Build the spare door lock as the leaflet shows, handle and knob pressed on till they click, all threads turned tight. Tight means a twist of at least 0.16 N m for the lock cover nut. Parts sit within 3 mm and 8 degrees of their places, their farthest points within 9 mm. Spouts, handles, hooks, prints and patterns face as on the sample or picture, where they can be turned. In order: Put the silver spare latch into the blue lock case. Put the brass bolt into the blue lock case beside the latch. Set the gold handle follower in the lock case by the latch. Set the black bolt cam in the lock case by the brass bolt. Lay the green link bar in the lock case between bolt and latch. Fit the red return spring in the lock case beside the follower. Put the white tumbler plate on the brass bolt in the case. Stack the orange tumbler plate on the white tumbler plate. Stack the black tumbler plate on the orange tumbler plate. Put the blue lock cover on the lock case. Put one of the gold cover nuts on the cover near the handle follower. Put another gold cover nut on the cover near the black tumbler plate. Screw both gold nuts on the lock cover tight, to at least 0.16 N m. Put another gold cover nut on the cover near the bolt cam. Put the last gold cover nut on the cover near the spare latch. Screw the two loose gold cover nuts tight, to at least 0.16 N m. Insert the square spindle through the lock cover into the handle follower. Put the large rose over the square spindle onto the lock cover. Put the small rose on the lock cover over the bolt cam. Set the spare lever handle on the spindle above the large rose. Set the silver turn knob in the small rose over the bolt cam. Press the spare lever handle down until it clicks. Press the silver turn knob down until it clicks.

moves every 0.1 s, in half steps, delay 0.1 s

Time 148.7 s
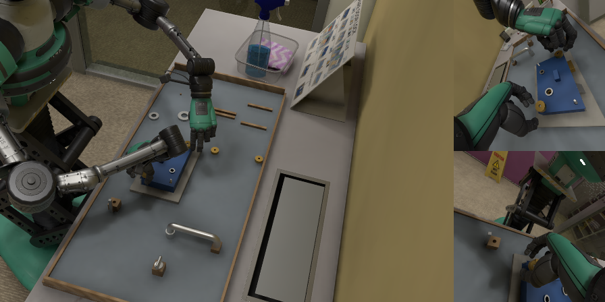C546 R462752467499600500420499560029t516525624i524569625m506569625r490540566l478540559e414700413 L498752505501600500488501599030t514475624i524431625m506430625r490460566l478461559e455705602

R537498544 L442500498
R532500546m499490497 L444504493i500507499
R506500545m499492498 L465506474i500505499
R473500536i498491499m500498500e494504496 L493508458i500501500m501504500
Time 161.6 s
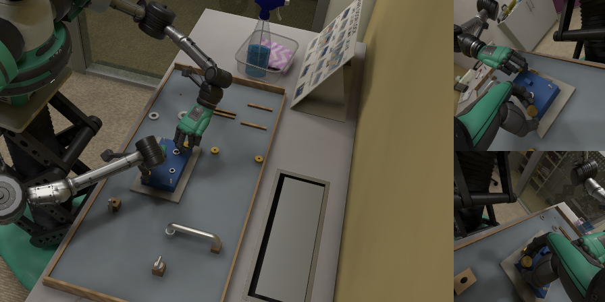C546 R463754472499600501488499599030t514524624i524570626m506569625r490540565l479539557e400703406 L492753503501600500561500579030t516476624i524430625m506431625r491460563l479461557e461705588

Rl500500501 Lr500499502
Rl500501501
Rt500502500i500496499m500498500 Lt500498500i500502500m500504499
Rt500504500i500494499m500496500 Lt500496500i500504500m500506499
Ri500495500 Li500505500m500505500
Rt500504500i500496500m500496500 Lt499496500i500505500m500504500
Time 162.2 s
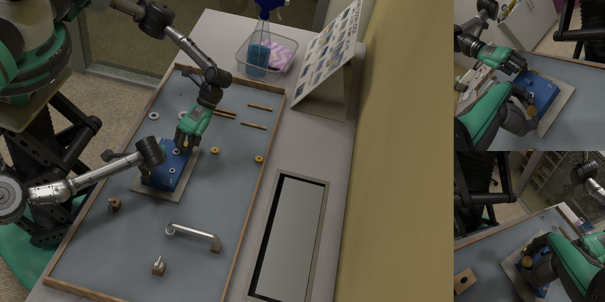C546 R463754472499600501488499599026t515526624i524566625m506567625r490540566l478539559e400703406 L492753503501600500561500579026t516474624i524432625m506435625r491460566l479460559e461705588

Rt500503500i500496500m500496500 Lt499497500i500505500m500499500
Rt500503500i500501500m500496500 Lt500497500i500505500m500499500
Rt501505499i500497499m500498499 Lt501500500i500501500m500501500
Rt502520494i498490497m500492497r500500498l501500498 Lt501486496i498507497m500508497r499500499l500500499
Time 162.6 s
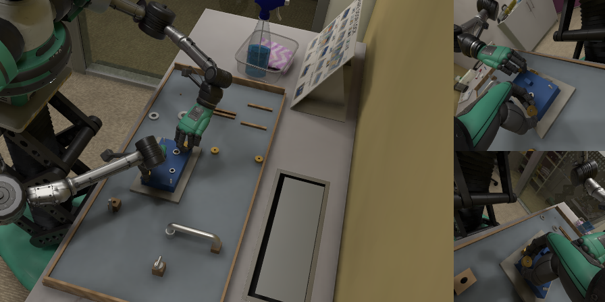C546 R463754472499600501488499599020t515529624i524564625m506563625r490540566l478539559e400703406 L492753503501600500561500579020t515471624i524437626m506435625r491460566l479460559e461705588

Rt503527489i498486495m499488494r500500497 Lt503475490i497512495m499514494r500500497l500500497
Rt503525490r500500497l501500497 Lt502478492m499511495r500500497l501500497
Rt503526490i498485495m499487494r500500497 Lt503476490i498513495m499512495r500500497
Rt502526490r500500497l500500498 Lt503475490i498514495m500512495r500500497l501499498
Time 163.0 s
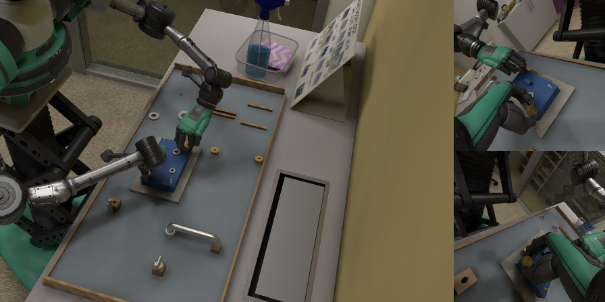C546 R463754472499600501488499599016t516532624i524562625m506563624r490540563l479539556e400703406 L492753503501600500561500579015t515468623i523438625m506438624r490460563l479460556e461705588

Rr500500497l500500498 Lt503476491i498513495m500511495l500500498
R500500500t502527489r500500497l500501498 Lt502477491r500500497l500500498
L500498500500502500500i498513496l500500498
Rr500501497l500501498 L500498500500512500500r500499497l500499498
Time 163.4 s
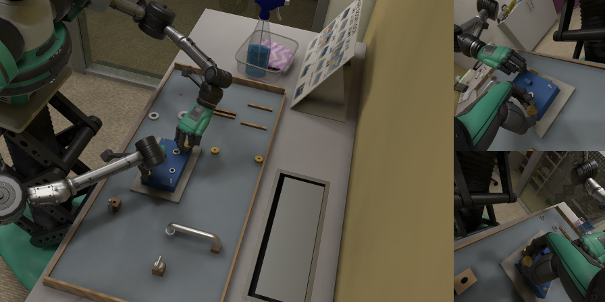C546 R463754472499600501488499599016t516531624i524562625m506562624r490540560l479540554e400703406 L492753503501600500561500579015t515468623i524438625m506438624r490460560l479460554e461705588

L501500502500524500500
R500500500498502501500 L501500502500536500500
Rt501527489r499501499l500501499 L500498500500546500500t502473489i497515494m500513494r499499499l500499499
R500500500499500498500m500487495l500501499 L500500500500552500500t501470487i497517493m500515493
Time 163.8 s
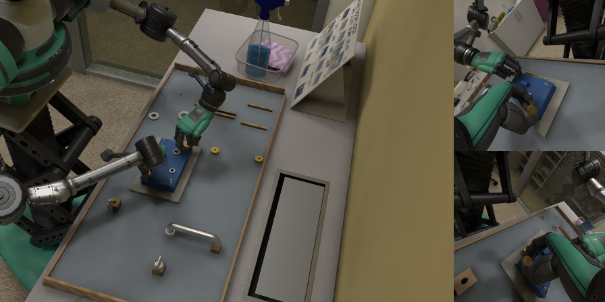C546 R463754472499600500489500599016t516532624i524562625m506562624r490541557l479541552e400703406 L493753503500600499575500566015t518468623i524438625m505439624r490459557l479459552e463704584

Rt502529488i497484495m500486494r500501499 L499500503502552499500t500467484i497519492m500516493r500499499l500499499
Rt502533485i497482493m500484492r500502499 L499498503502552499500t497467484m500515493r500499499e516480456
Rt503535483i497481492m499482491 L501498502500552500500
L501498502500544500500t495468484r500499499
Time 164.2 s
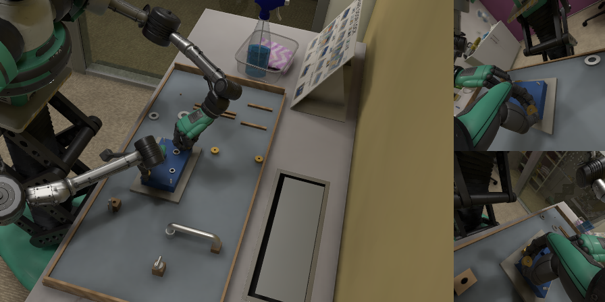C546 R463754472499600500489500599015t516532624i524561625m507562625r490543556l478542551e400703405 L492753503501600500594500534013t522467623i525438625m505440624r490458556l478458551e466701574

Ri496482493m499483492 L500498500500534500500t494469485
L500498500502520499500
Lt491470485i496516493m501516492
hold
